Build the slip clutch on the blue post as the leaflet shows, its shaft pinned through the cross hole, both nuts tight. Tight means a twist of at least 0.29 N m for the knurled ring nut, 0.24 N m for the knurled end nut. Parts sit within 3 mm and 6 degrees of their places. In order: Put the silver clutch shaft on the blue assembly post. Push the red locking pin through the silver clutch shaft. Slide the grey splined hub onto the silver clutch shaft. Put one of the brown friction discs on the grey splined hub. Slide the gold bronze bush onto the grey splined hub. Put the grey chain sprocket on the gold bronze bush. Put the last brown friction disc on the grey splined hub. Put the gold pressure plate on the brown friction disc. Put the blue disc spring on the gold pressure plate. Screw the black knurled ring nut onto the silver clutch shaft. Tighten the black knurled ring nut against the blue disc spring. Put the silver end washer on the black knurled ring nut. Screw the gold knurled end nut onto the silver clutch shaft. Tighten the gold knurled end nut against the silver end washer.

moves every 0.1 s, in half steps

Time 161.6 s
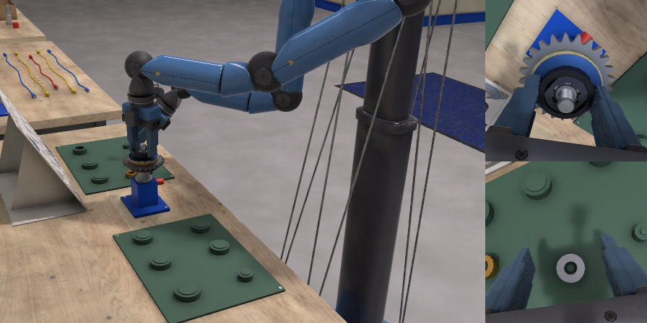C524 R420680691434574488482499598071e536635680 L439658618500600500583500444055e517596602

L500500500500618500500
L500500500500616500500
L500500500500616500500
L500500500500616500500
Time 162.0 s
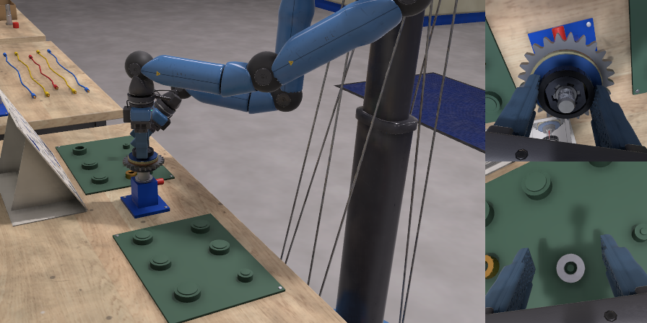C524 R420680691434574488482499598071e536635680 L439658618500600500497500400055e518596602

L500500500500616500500
L500500500500616500500
L500500500500616500500
L500500500500618500500
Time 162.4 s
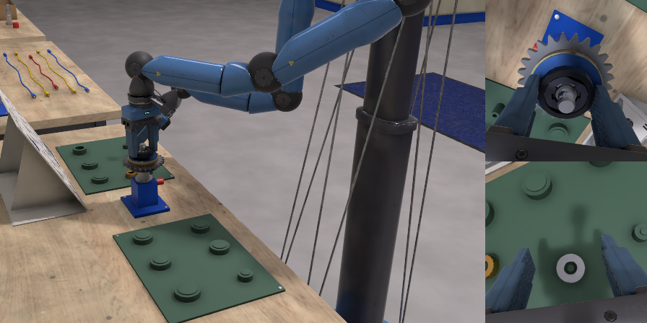C524 R420680691434574488482499598071e536635680 L439658618500600500420500440055e518596602

L501500502500618500500
L501500502500616500500
L500500500500616500500
L500500500500616500500
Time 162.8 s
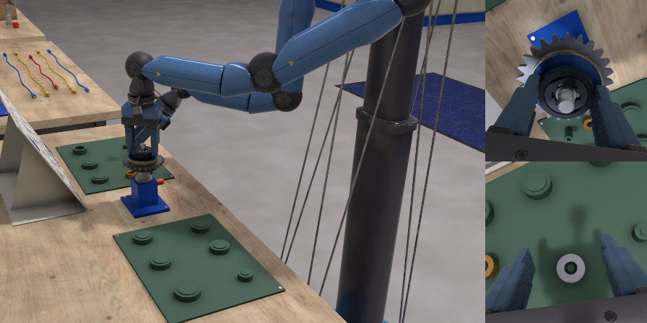C524 R420680691434574488482499598071e536635680 L439658618500600500403500525055e518597602

L501500502500616500500
L501500502500616500500
L500500500500614500512
L500500500500600500500
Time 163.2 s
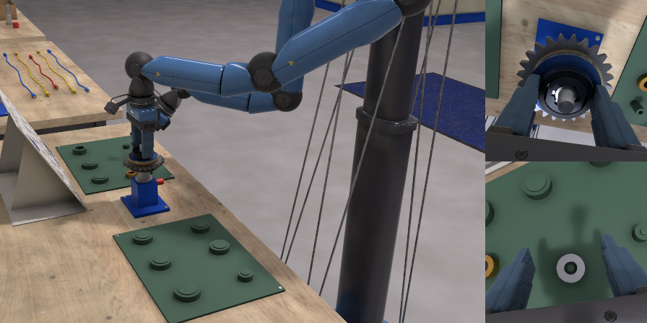C524 R420680691434574488482499598071e536635680 L439658618500600500449500586055e518596602

L500500500500580500500
L500500500500546500500
hold
L500498500500502500500
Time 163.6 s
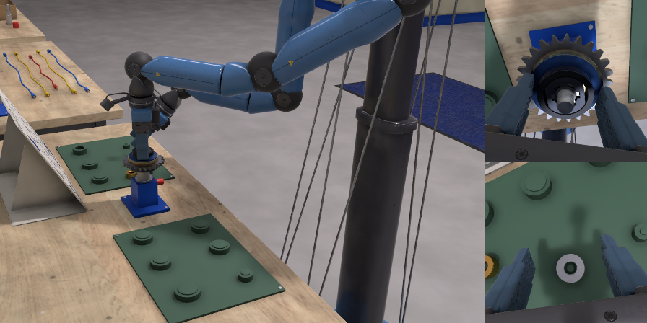C524 R420680691434574488482499598071e536635680 L439659618500600500484500599067e518596602

hold
hold
hold
L502500499500454500500
L502502499500408500500
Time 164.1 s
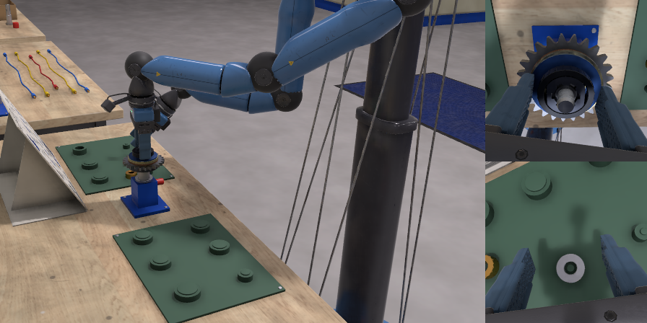C524 R420680691434574488482499598071e536635680 L439658618500600500470500596067e518596602

L502502499500394500500
L502500499500392500500
L500498500500392500500
L500498500500392500500
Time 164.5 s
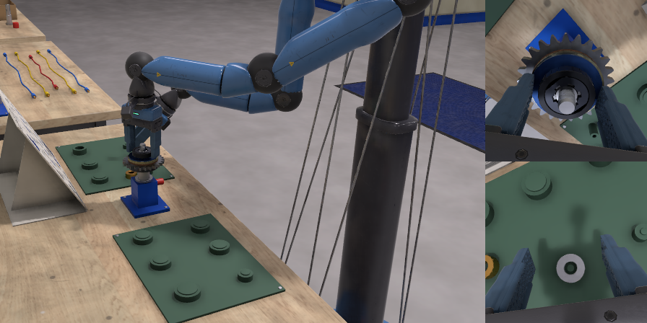C524 R420680691434574488482499598071e536635680 L439659618500600500406500533067e518597602

L500500500500392500500
L500500500500394500500
L500500500500394500500
L500498500500392500500
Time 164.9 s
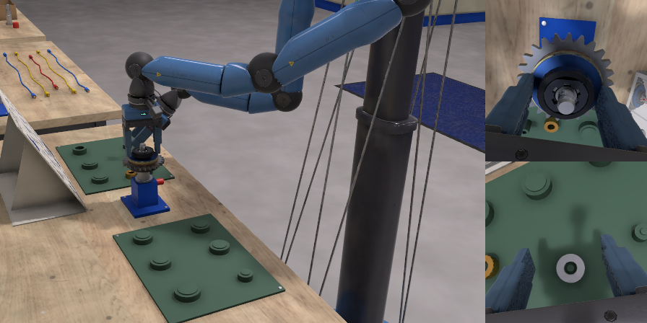C524 R420680691434574488482499598071e536635680 L439659618500600500412500453067e518597602

L502498499500392500500
L502500499500392500500
L502500499502392499500
L500498500502394499500
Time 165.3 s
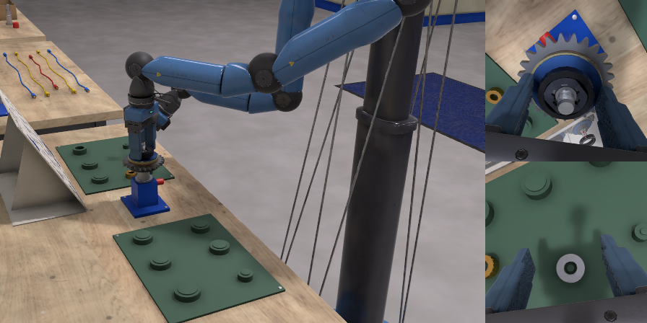C524 R420680691434574488482499598071e536635680 L439659618500600500475500403067e518597602

L500500500500392500500
L501500502500392500500
L501500502500394500500
L500500500500394500500
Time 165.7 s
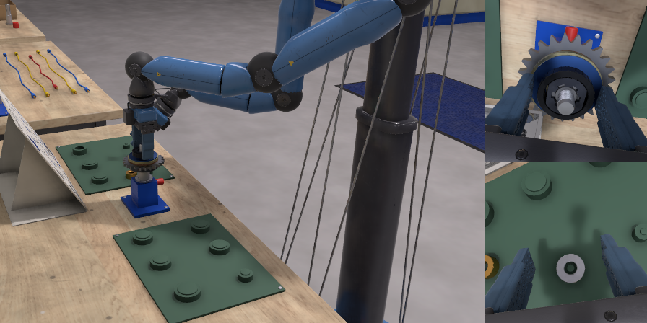C524 R420680691434574488482499598071e536635680 L439659618500600500554500416067e518596602

L500498500500392500500
L500498500500392500500
L500500500500392500500
L502500499500394500460
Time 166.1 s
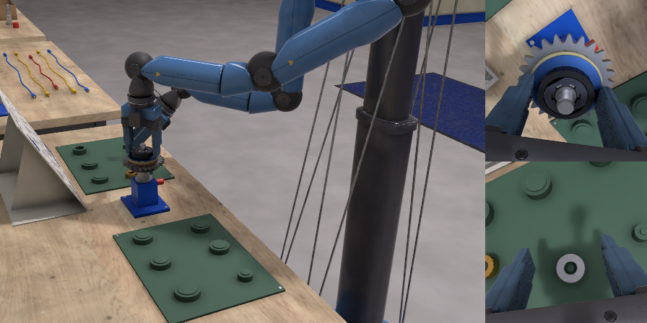C524 R420680691434574488482499598071e536635680 L439659618500600500599500484067e517596602

L502500499500406500460
L500500500500422500460
L500498500500454500460
L502500499500486500490
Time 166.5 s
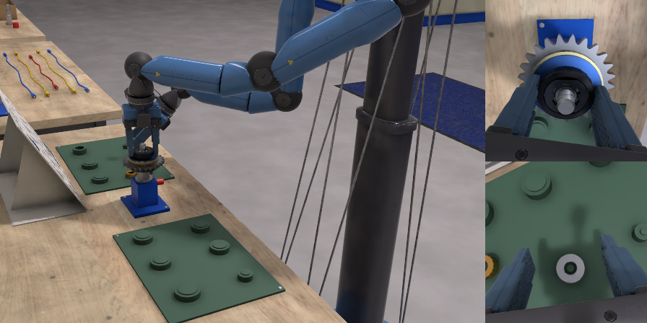C524 R420680691434574488482499598071e536635680 L439659618501600500596499530055e517596602

L502500499500498500490
L502500499500500500490
hold
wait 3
L500500500500546500500
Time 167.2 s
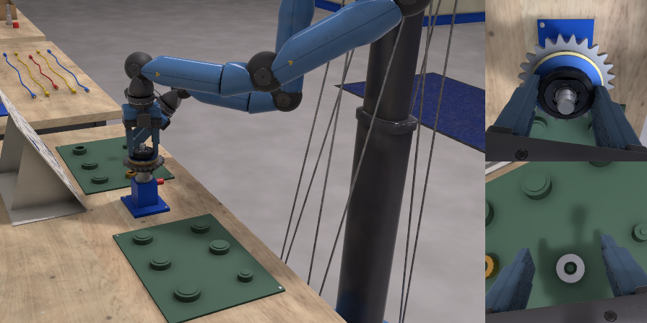C524 R420680691434574488482499598071e536635680 L439659618501600500597499526055e517596602

L500500500500592500500
L502498499501606502500
L502498499501606502500
L500498500500606500500
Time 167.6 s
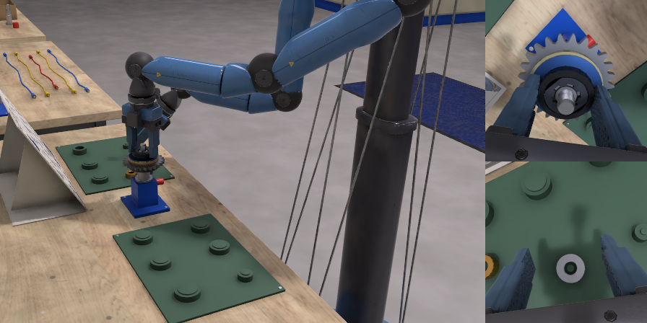C524 R420680691434574488482499598071e536635680 L439659618500600500585500448055e518597602

L500498500500606500500
L500498500500606500500
L500498500500606500500
L500498500500608500500
